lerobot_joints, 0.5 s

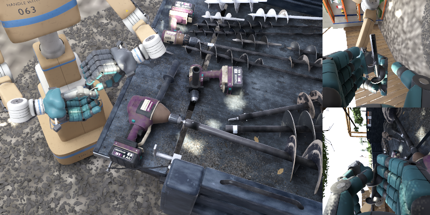R joints 30 6 91 82 -77 121, 581 45 429, 18 97 -13, -1 -14 -99, 7, tips 0 -20 180, 43 12 184, 14 12 184, -14 12 184, -43 12 184. L joints 30 27 95 101 -93 -61, 508 87 441, -7 -94 -32, 11 32 -94, 76, tips 0 53 180, 43 -49 184, 14 -49 184, -14 -49 184, -43 -49 184. Torso joints 663. Camera 1325 -66 1581, -44 25 -86, 45 89 2
{"right_j1.pos": 29.8, "right_j2.pos": 6.0, "right_j3.pos": 91.2, "right_j4.pos": 81.6, "right_j5.pos": -76.6, "right_j6.pos": 121.4, "right_grip.pos": 4, "right_thumb_x.pos": 0.0, "right_thumb_y.pos": -20.4, "right_thumb_z.pos": 179.6, "right_index_x.pos": 42.7, "right_index_y.pos": 12.3, "right_index_z.pos": 183.5, "right_middle_x.pos": 14.2, "right_middle_y.pos": 12.3, "right_middle_z.pos": 183.5, "right_ring_x.pos": -14.2, "right_ring_y.pos": 12.3, "right_ring_z.pos": 183.5, "right_little_x.pos": -42.7, "right_little_y.pos": 12.3, "right_little_z.pos": 183.5, "left_j1.pos": 30.3, "left_j2.pos": 27.3, "left_j3.pos": 95.3, "left_j4.pos": 100.7, "left_j5.pos": -93.1, "left_j6.pos": -61.3, "left_grip.pos": 48, "left_thumb_x.pos": 0.0, "left_thumb_y.pos": 52.7, "left_thumb_z.pos": 180.4, "left_index_x.pos": 42.7, "left_index_y.pos": -48.9, "left_index_z.pos": 183.6, "left_middle_x.pos": 14.2, "left_middle_y.pos": -48.9, "left_middle_z.pos": 183.6, "left_ring_x.pos": -14.2, "left_ring_y.pos": -48.9, "left_ring_z.pos": 183.6, "left_little_x.pos": -42.7, "left_little_y.pos": -48.9, "left_little_z.pos": 183.6, "t1.pos": 663.3}

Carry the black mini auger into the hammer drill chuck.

{"right_j1.pos": 29.8, "right_j2.pos": 6.1, "right_j3.pos": 91.1, "right_j4.pos": 81.7, "right_j5.pos": -76.6, "right_j6.pos": 121.5, "right_grip.pos": 0, "right_thumb_x.pos": 0.0, "right_thumb_y.pos": -2.3, "right_thumb_z.pos": 171.9, "right_index_x.pos": 42.7, "right_index_y.pos": 4.2, "right_index_z.pos": 180.5, "right_middle_x.pos": 14.2, "right_middle_y.pos": 4.1, "right_middle_z.pos": 180.5, "right_ring_x.pos": -14.2, "right_ring_y.pos": 4.2, "right_ring_z.pos": 180.5, "right_little_x.pos": -42.7, "right_little_y.pos": 4.2, "right_little_z.pos": 180.5, "left_j1.pos": 30.8, "left_j2.pos": 32.1, "left_j3.pos": 93.6, "left_j4.pos": 105.5, "left_j5.pos": -93.2, "left_j6.pos": -62.6, "left_grip.pos": 49, "left_thumb_x.pos": 0.0, "left_thumb_y.pos": 52.4, "left_thumb_z.pos": 180.5, "left_index_x.pos": 42.7, "left_index_y.pos": -49.3, "left_index_z.pos": 183.7, "left_middle_x.pos": 14.2, "left_middle_y.pos": -48.8, "left_middle_z.pos": 183.7, "left_ring_x.pos": -14.2, "left_ring_y.pos": -49.8, "left_ring_z.pos": 183.2, "left_little_x.pos": -42.7, "left_little_y.pos": -49.8, "left_little_z.pos": 183.2, "t1.pos": 663.3}
